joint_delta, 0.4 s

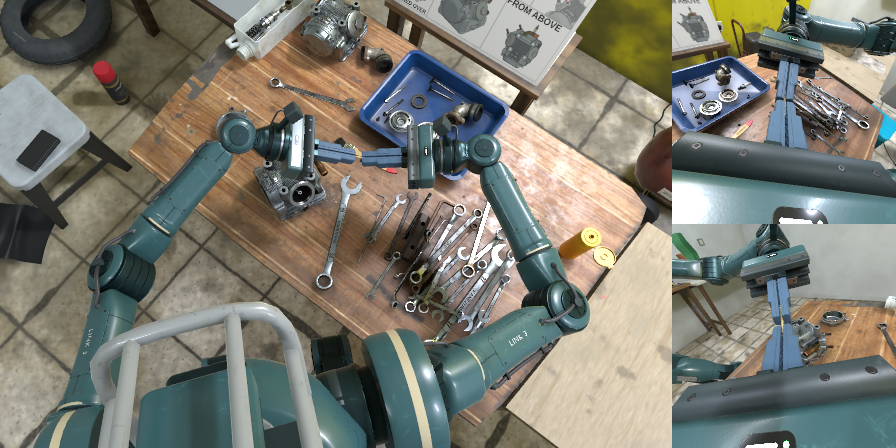R joints 22 67 -22 90 149 -67 95, 468 -286 209, 25 96 -14, 97 -26 1, 1. L joints 70 -7 -65 54 116 -58 116, 478 -248 219, -24 -91 -35, -97 26 -1, 1. Torso joints 254. Base. Camera 75 -112 1098, 30 -9 -95, -24 -97 2

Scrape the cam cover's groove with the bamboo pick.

R500501500500500502501499 L500500500500501499499499 B520514406
